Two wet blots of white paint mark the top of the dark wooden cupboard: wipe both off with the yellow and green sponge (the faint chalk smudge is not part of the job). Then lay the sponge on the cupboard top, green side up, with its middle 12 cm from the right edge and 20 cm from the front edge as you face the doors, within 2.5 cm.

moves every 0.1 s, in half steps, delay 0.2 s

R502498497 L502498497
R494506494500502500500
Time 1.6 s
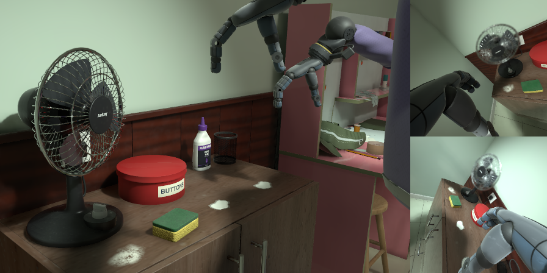C514 R557539499500600500400500495083t517489604i526592607m507592607e649514526 L517510410500600500600500505083t517511604i526408607m507408607e551475335

R483522486500504500500
R465540477500508500500
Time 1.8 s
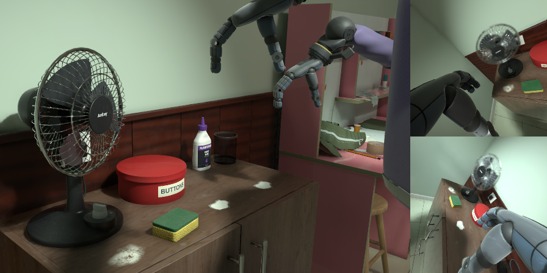C514 R557540498500600500400500495083t517489604i526592607m507592607e648514526 L517510410500600500600500505083t517511604i526408607m507408607e551475335

R452556468500512500500
R447560464500514500500e421488524
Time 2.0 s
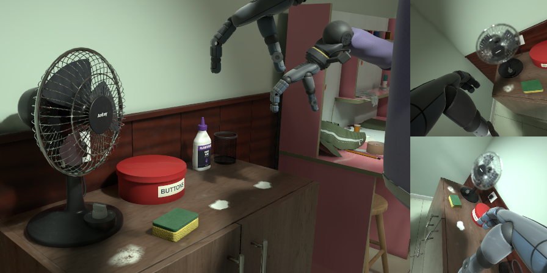C514 R554543497500600500400500497083t517489604i526592607m507592607e646514526 L517510410500600500600500505083t517511604i526408607m507408607e551475335

R451554465500512500500e420488519
R455548467502510501500
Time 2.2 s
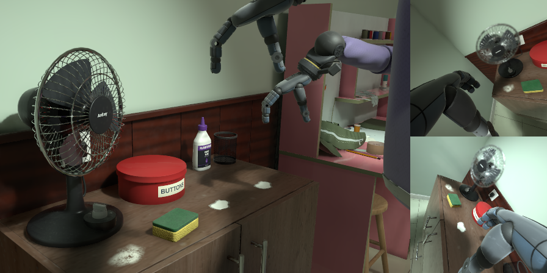C514 R548550493500600500400500502083t517489604i526592607m507592607e639513529 L517511410500600500600500505083t517511604i526408607m507408607e551475335

R454540469502510501500
R454536469500512500500e449574461
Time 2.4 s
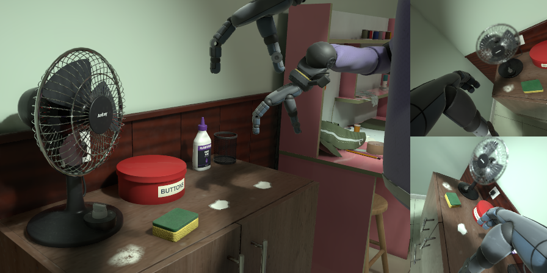C514 R542556490500600500400500506083t517489604i526592607m507592607e630512531 L517511410500600500600500505083t517511604i526408607m507408607e551475335

R453534466497514501500e461602435
R442536456499516502500e448598424
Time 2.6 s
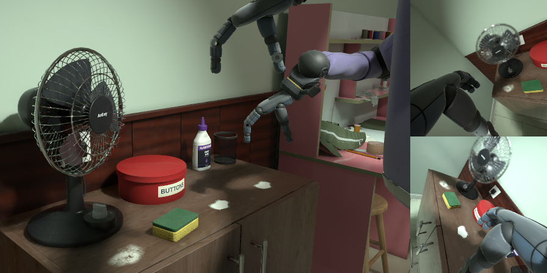C514 R536560487500600501401500511083t517489604i526592607m507592607e623515530 L517511410500600500600500505083t517511604i526408607m507408607e551475335

R428536449500518500500e428582420 L504496498
R420534446500520500500
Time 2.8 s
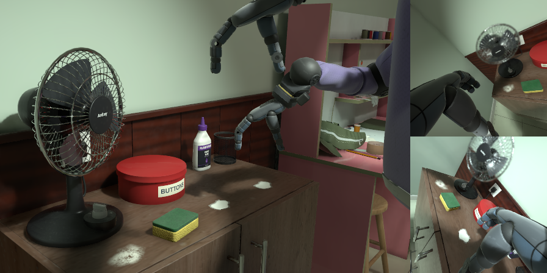C514 R531565483500600500401500517083t517489604i526592607m507592607e619526523 L517511410500600500600500505083t517511604i526408607m507408607e551475335

R419532445500520500500
R420532446502520501500
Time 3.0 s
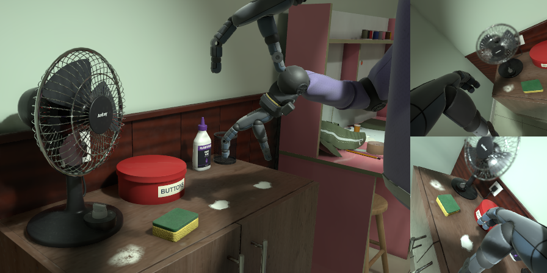C514 R522569478500600500403500524083t517489604i526592607m507592607e611535515 L517510410500600500600500505083t517511604i526408607m507408607e551475335

R422534448501518503500
R422534448499518502500
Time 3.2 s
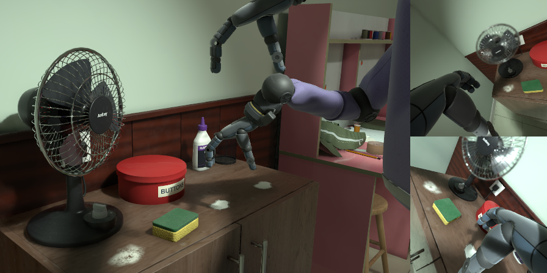C514 R513573472501600500405501531083t517489604i526592607m507592607e602541505 L517510410500600500600500505083t517511604i526408607m507408607e551475335

R422532448500520500500
R423530450502520501500
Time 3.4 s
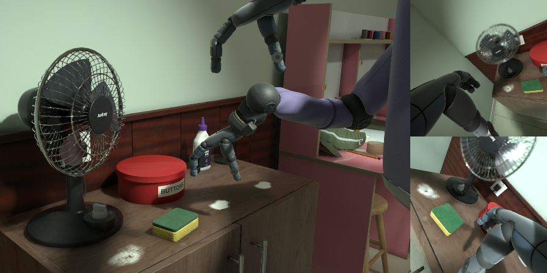C514 R504578466500600500407500538083t517489604i526592607m507592607e594544496 L517510410500600500600500505083t517511604i526408607m507408607e551475335

R429530455501518503500
R447524464499514502500
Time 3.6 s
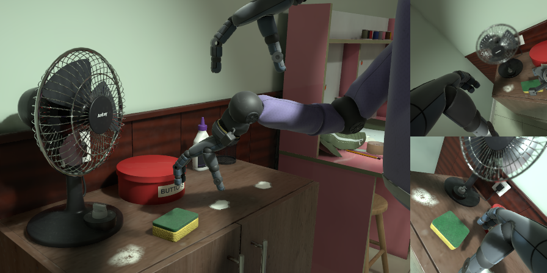C514 R495581461501600500411501545083t517489604i526592607m507592607e586545486 L517510410500600500600500505083t517511604i526408607m507408607e551475335

R467514478500508500500
R486506488500504500500
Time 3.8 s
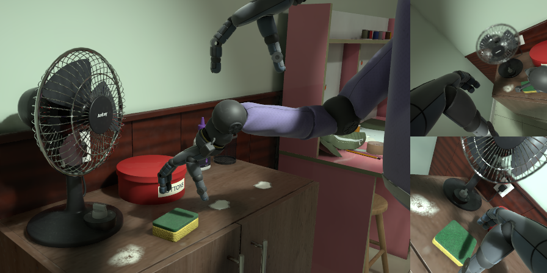C514 R487585456500600500414500551083t517489604i526592607m507592607e579543477 L517510410500600500600500505083t517511604i526408607m507408607e551475335

R498500496
hold
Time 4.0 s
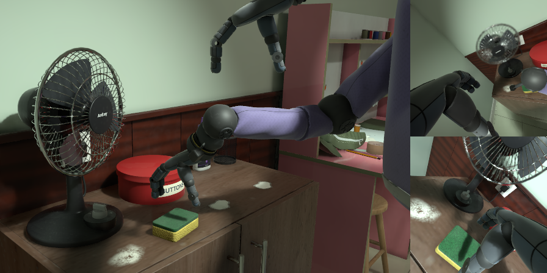C514 R484586454501600500415500553083t517489604i526592607m507592607e575541473 L517510410500600500600500505083t517511604i526408607m507408607e551475335

hold
hold
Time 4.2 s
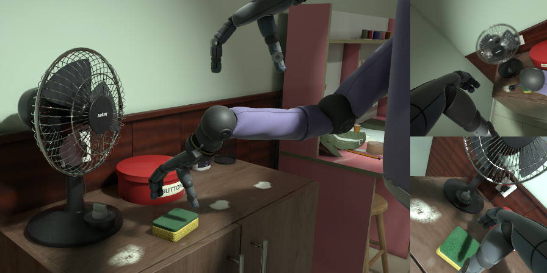C514 R483587454500600500415500553083t517489604i526592607m507592607e574541472 L517510410500600500600500505083t517511604i526408607m507408607e551475335

hold
R503496499
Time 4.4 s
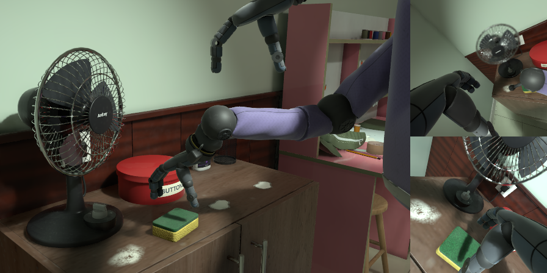C514 R483586454500600500415500553083t517489604i526592607m507592607e574541472 L517510410500600500600500505083t517511604i526408607m507408607e551475335

R503494499
hold
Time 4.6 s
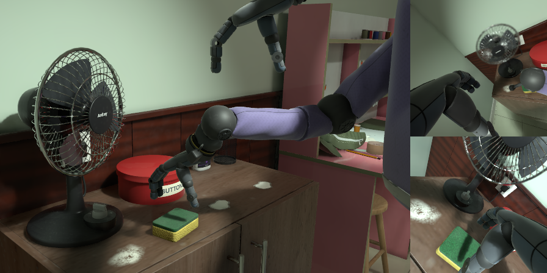C514 R483586454500600500415500553083t517489604i526592607m507592607e574541472 L517510410500600500600500505083t517511604i526408607m507408607e551475335

hold
hold
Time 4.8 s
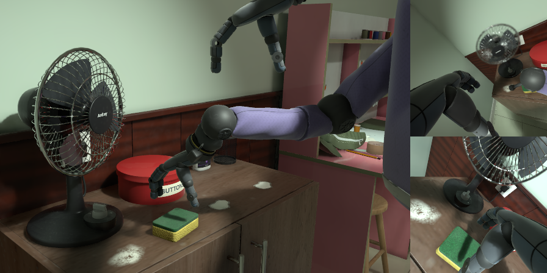C514 R484586454500600500415500553083t517489604i526592607m507592607e574541472 L517510410500600500600500505083t517511604i526408607m507408607e551475335

R504514501i500499500m500499500
R504532501t500501500m500499500
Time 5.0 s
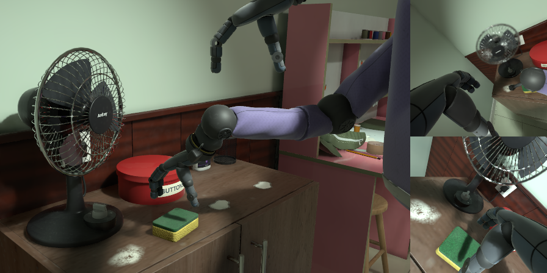C514 R484586454500600500415500553083t517489604i526592607m507592607e574541472 L517510410500600500600500505083t517511604i526408607m507408607e551475335

R503544499t500505502i500497501m500498501
R503546499t500499500i500499500m500499500
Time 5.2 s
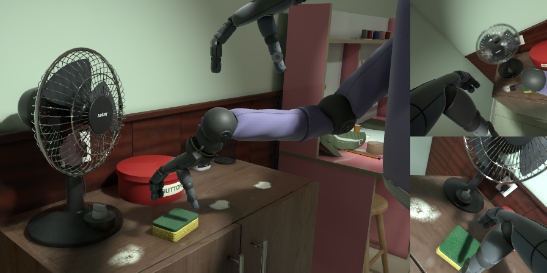C514 R484589454500600500415500553083t517489604i526591607m507591607e574541472 L517510410500600500600500505083t517511604i526408607m507408607e551475335

R503540499t500500501
R503530499
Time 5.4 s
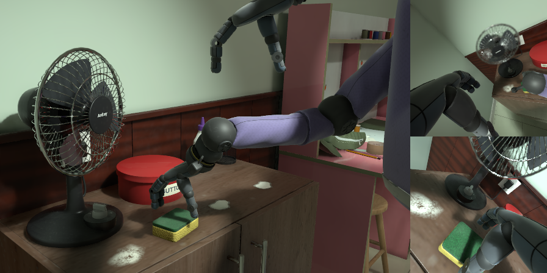C514 R484594455501600500415500553083t517492605i526590607m507590607e575542471 L517510410500600500600500505083t517511604i526408607m507408607e551475335

R502514501
hold
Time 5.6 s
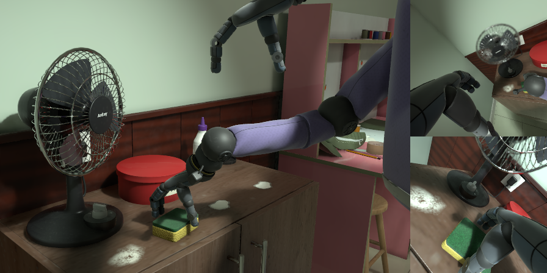C514 R484599455501600500415500553083t517490604i526590607m507590607e575542469 L517510410500600500600500505083t517511604i526408607m507408607e551475335

R503496499
Rt500508501i500494500m500494500
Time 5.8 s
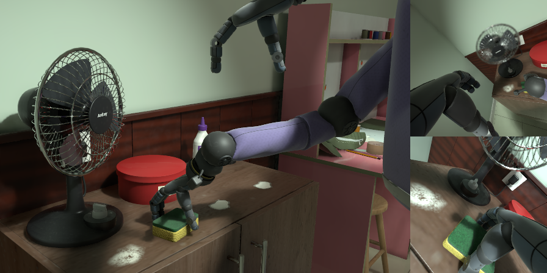C514 R484600455500600500415500553083t517491604i526590607m507590607e575542469 L517510410500600500600500505083t517511604i526408607m507408607e551475335

Rt500513501i500488500m500488500
Ri500488500m500488500
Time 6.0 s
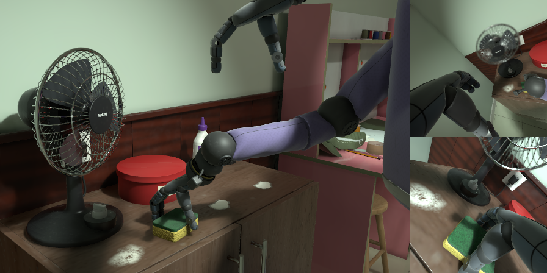C514 R484600455500600500415500553083t517491605i526590607m507590607e575542469 L517510410500600500600500505083t517511604i526408607m507408607e551475335

Ri500488500m500488500
Rt500504499i500488500m500488500
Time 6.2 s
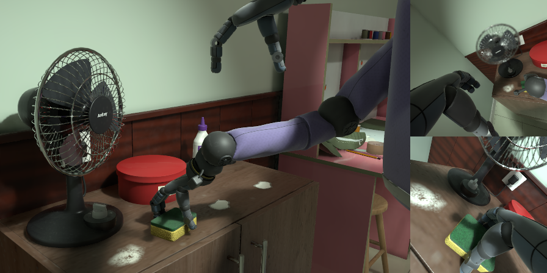C514 R484600455500600500415500553069t517498605i526583607m507583607e575542469 L517510410500600500600500505083t517511604i526408607m507408607e551475335

Rt500504498
Rt500509500i500495500m500495500
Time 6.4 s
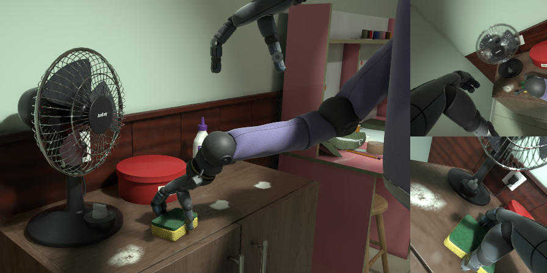C514 R484600455500600500415500553059t517503607i526577607m507577607e575542469 L517510410500600500600500505083t517511604i526408607m507408607e551475335

Rt500502500i500499499m500499499
Rt500506500i500496499m500497499
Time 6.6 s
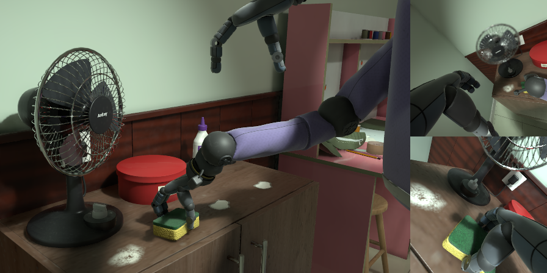C514 R484600455500600500415500553054t517502605i526572607m507572607e575542469 L517510410500600500600500505083t517511604i526408607m507408607e551475335

Rt500509500i500492499m500495499
hold
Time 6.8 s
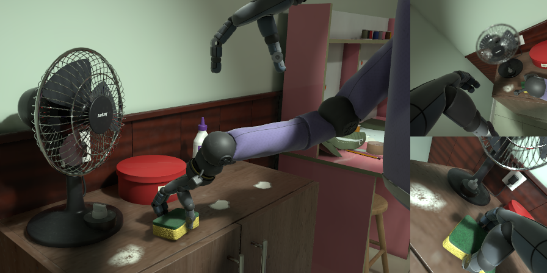C514 R484600455500600500415500553054t517503606i526573607m507573607e575542469 L517510410500600500600500505083t517511604i526408607m507408607e551475335

Rt500510500i500493499m500496500
Rt500509500i500493499m500496500
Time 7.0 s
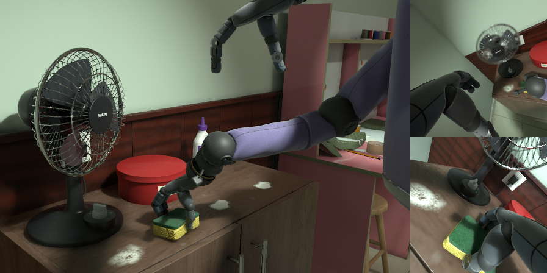C514 R484600455500600500415500553050t517505606i526571606m507571606e575542469 L517510410500600500600500505083t517511604i526408607m507408607e551475335

Rt500509500i500493499m500496500
Ri500493499m500496500
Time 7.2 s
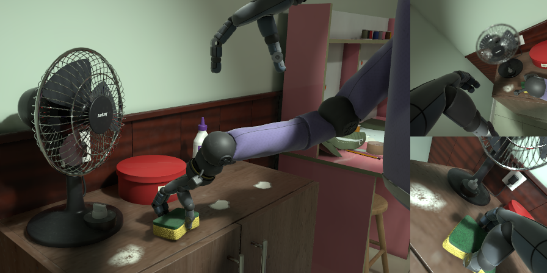C514 R484600455500600500415500553047t517507606i526569606m507569606e575542469 L517510410500600500600500505083t517511604i526408607m507408607e551475335

R503492499t500509500i500493499m500496500
R503474499
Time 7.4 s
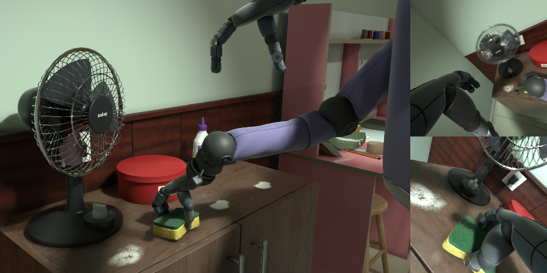C514 R484600455500600500415500553045t517508606i526568606m507568606e575542469 L517510410500600500600500505083t517511604i526408607m507408607e551475335

R505456503i500493499e499496519
R520450523500502500500t501509499m500496499
